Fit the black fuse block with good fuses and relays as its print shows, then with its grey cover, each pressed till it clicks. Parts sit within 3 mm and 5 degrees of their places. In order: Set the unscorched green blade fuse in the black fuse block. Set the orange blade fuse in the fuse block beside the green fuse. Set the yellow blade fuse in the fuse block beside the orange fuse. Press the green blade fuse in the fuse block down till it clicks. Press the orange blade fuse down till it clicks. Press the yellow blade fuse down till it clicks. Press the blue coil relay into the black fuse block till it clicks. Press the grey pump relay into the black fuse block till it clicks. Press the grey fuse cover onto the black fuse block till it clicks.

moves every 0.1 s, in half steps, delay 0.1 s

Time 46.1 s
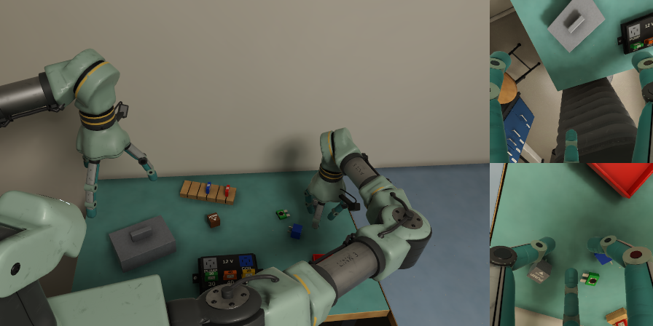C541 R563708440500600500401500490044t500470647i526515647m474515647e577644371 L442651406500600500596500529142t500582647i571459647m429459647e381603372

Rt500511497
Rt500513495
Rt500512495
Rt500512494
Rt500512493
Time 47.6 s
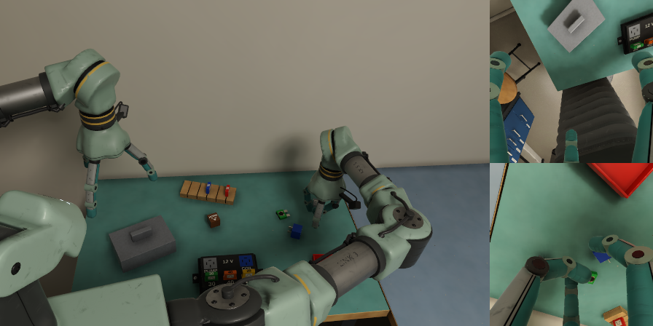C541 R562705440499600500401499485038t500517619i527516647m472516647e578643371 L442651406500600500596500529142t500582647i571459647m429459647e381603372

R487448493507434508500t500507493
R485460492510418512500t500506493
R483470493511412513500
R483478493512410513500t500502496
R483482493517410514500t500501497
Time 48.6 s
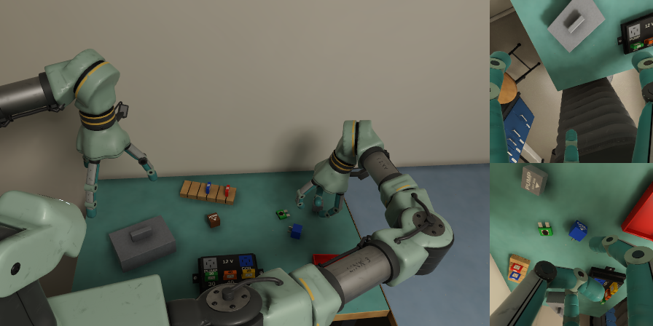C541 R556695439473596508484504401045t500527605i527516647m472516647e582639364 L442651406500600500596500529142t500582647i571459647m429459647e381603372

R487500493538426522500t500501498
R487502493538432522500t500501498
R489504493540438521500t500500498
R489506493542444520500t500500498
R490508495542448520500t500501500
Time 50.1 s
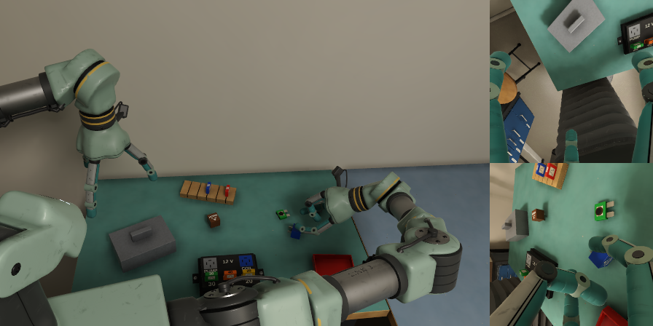C541 R548704437423559524555580478046t500529602i527516647m472516647e585642357 L442651406500600500596500529142t500582647i571459647m429459647e381603372

R496524495507496502500
hold
hold
hold
hold
hold
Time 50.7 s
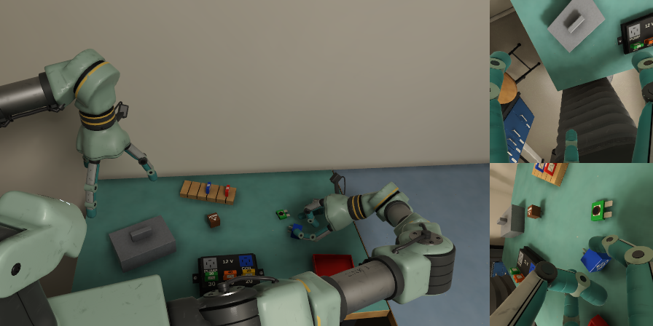C541 R548708437422557524555582483046t500529602i527516647m472516647e585645358 L442651406500600500596500529142t500582647i571459647m429459647e381603372

hold
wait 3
R497504497
R498514494
R498522494
R499522496
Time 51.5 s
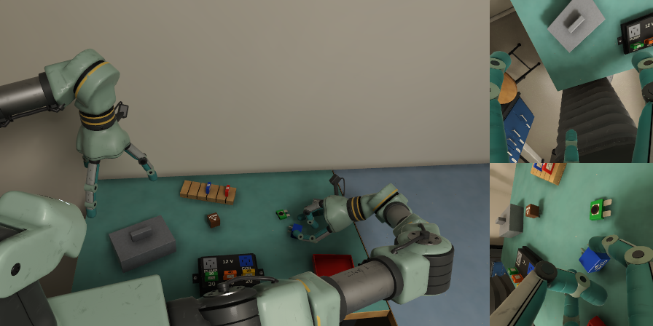C541 R548710437422557524555582483046t500529602i527516647m472516647e584646358 L442651406500600500596500529142t500582647i571459647m429459647e381603372

R499520498
R499520496
R497518497
R497516497
R499510498
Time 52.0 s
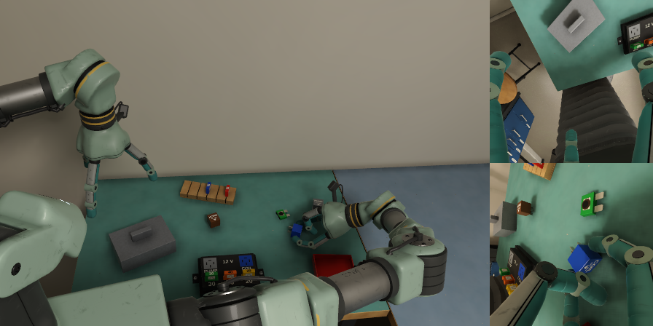C541 R548716437422557524555582483046t500529602i527516647m472516647e583649360 L442651406500600500596500529142t500582647i571459647m429459647e381603372

hold
R499498496
hold
hold
Ri491495500m508495500
Ri489494500m511494500
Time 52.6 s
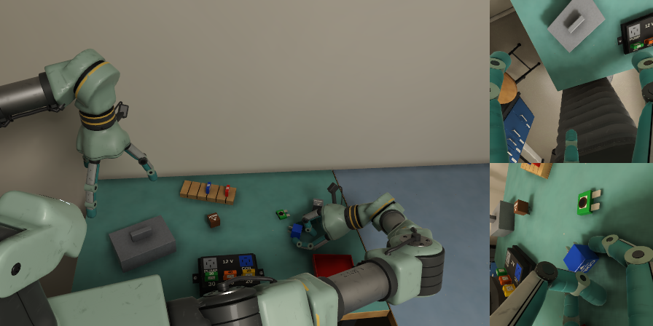C541 R548717437422557524555582483046t500529602i527516647m472516647e583650360 L442651406500600500596500529142t500582647i571459647m429459647e381603372

hold
hold
Ri493496498m508496498
Ri489495497m512495496
Ri487494495m515495495
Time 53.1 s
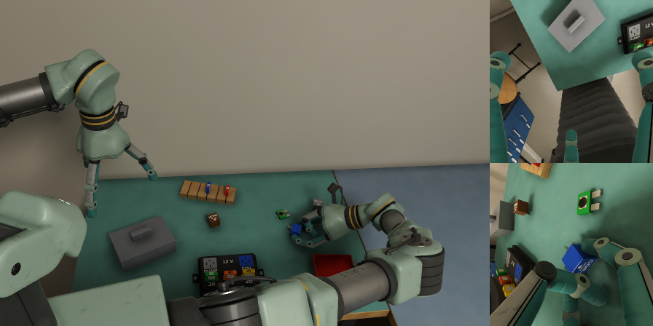C541 R548717437422557524555582483034t500529602i520510648m480510648e583650360 L442651406500600500596500529142t500582647i571459647m429459647e381603372

Ri484496494m517496493
Ri481497492m519497492
Ri479500491m520499491
hold
hold
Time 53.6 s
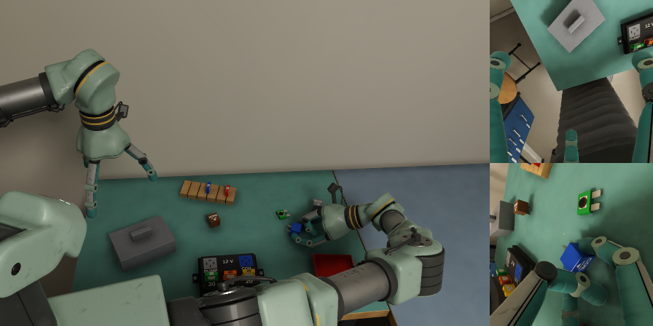C541 R548717437422557524555582483031t500529602i520508648m481508647e583650360 L442651406500600500596500529142t500582647i571459647m429459647e381603372

Ri496501499m503501499
R497494497i494501498m505502498
R497482497i491501497m507502497
R497468497i488500495m511501496
R499456498i485498494m514499495
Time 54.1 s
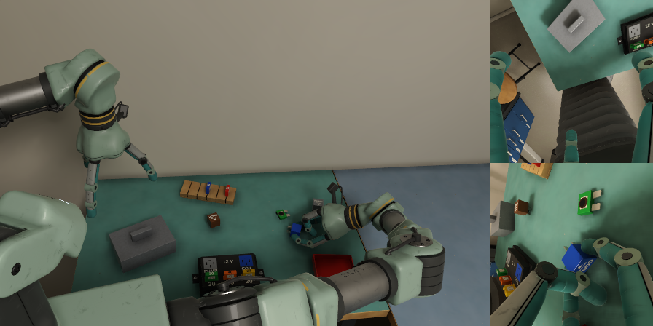C541 R548716437422557524555582483034t500529602i520511648m480511647e583650360 L442651406500600500596500529142t500582647i571459647m429459647e381603372

R499452498i483497493m517497494
R499452496
R499454496
R497456497
R497460497
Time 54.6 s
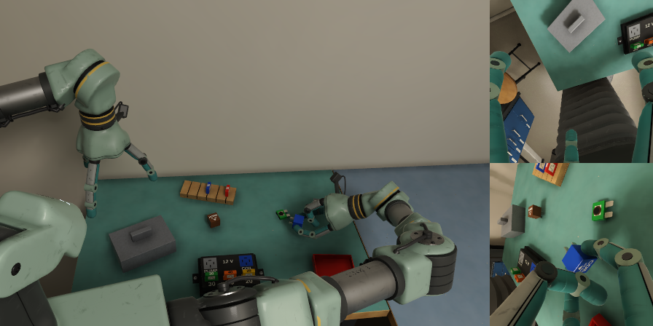C541 R548706437422557524555582483033t500529602i519511647m480511647e585643357 L442651406500600500596500529142t500582647i571459647m429459647e381603372

R499472496
hold
hold
hold
hold
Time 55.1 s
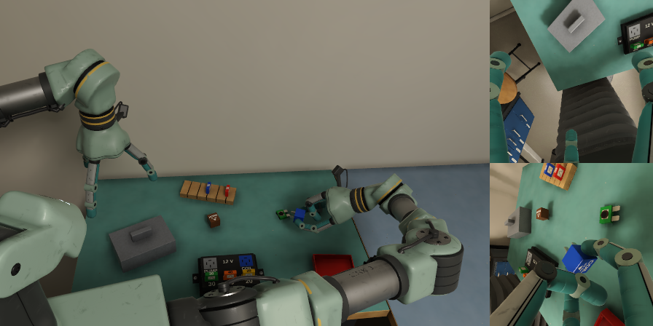C541 R548702437422557524555582483033t500529602i519511647m480511647e586642356 L442651406500600500596500529142t500582647i571459647m429459647e381603372

R497494497500500494500
R497492497500498487500
R497488497502496479500
R497486497502496472500
R497486497501494468500
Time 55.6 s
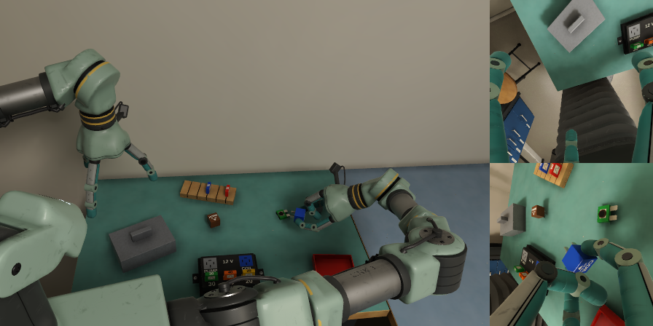C541 R548701437427564523562577484033t500529602i519511647m480511647e586640356 L442651406500600500596500529142t500582647i571459647m429459647e381603372

R497486497500494466500
R497486497500494466500
R497486497502494466500
R497486497501492468500
R497488497500492466500
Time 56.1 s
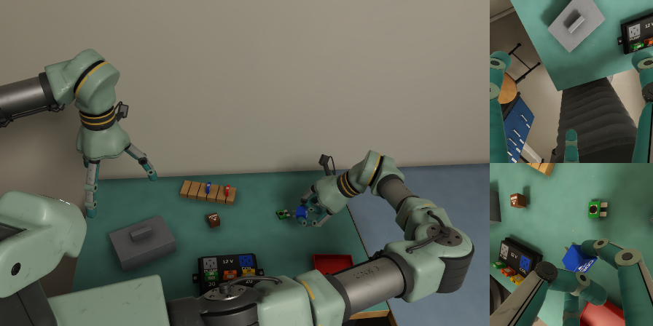C541 R548699437447582520582556489033t500529602i519511647m480511647e587637355 L442651406500600500596500529142t500582647i571459647m429459647e381603372

R497488497498490467500
R497488499500490466500
R497490497498492467500
R497492497500492466500
R497492497498490467500
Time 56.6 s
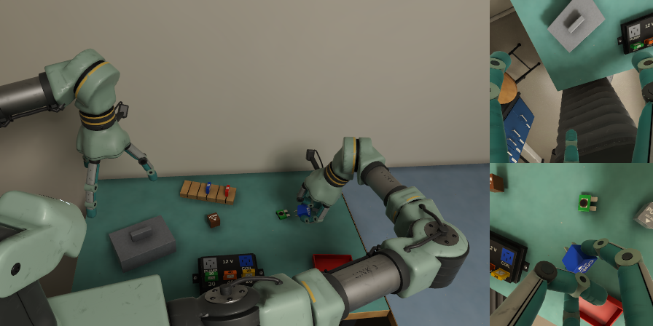C541 R548698436469594516595532494033t500529602i519511647m480511647e585638358 L442651406500600500596500529142t500582647i571459647m429459647e381603372

R497494497500490466500
R495496497498490467500
R497496497500490466500e484504530
R497498497498490467500
R497498497500490466500
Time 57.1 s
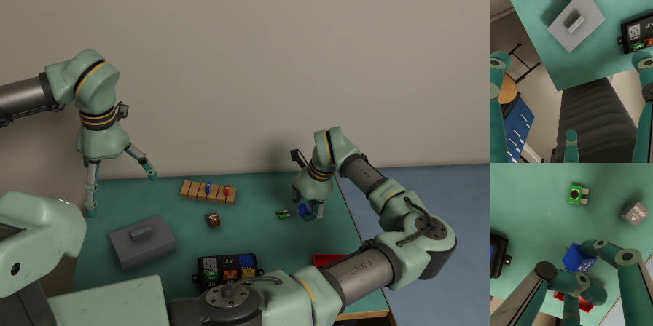C541 R549697436491599514600509502033t500529602i519511647m480511647e583639362 L442651406500600500596500529142t500582647i571459647m429459647e381603372

R497502497500490466500
R497502497500488466500
R497504497498488467500
R497506497498488467500
R497508497500490466500
